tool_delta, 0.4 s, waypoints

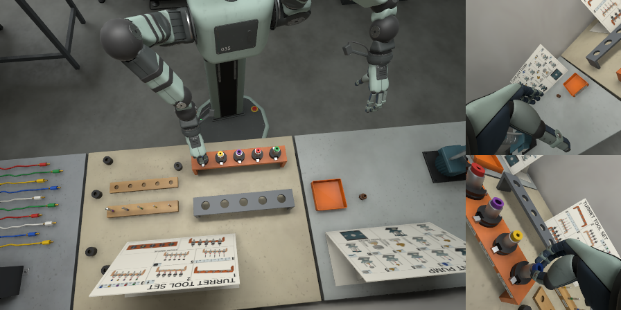R -121 934 338, -4 100 0, 29 1 -96, 12, tips 13 27 104, 20 50 105, 5 52 105, -8 36 47. L 413 732 461, 0 100 0, -23 0 97, 81, tips 13 10 103, 18 -89 104, 3 -89 105, -11 -90 102. Base. Camera 1087, 0 94 34, 100 0 0

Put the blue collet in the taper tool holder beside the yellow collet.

R500500504500500500488t501510497i499496499m500494497r500499501 L499500500500500500500 B500500500
